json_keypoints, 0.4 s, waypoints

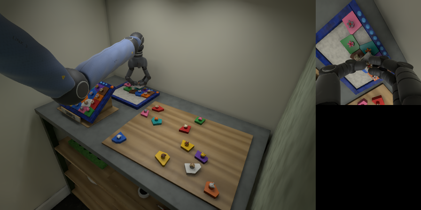R 942 -337 64, -1 -1 -100, 48 -88 0, 4, tips 0 -17 158, 15 9 160, -15 10 160. Base. Camera -20 -671 563, 82 18 -54, 23 -97 2
{"arm": {"points": [943.4, -335.7, 183.5, 936.5, -326.4, 63.5, 947.8, -347.2, 63.5], "thumb": [0.0, -16.6, 158.2], "index": [15.2, 9.0, 159.9], "middle": [-15.2, 10.2, 160.0]}, "base": [0.0, 0.0, 0.000]}

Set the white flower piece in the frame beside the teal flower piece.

{"arm": {"points": [987.1, -285.7, 178.9, 983.4, -276.9, 58.8, 991.1, -295.3, 58.9], "thumb": [0.0, -14.2, 157.3], "index": [15.2, 7.8, 159.5], "middle": [-15.2, 6.9, 158.2]}}
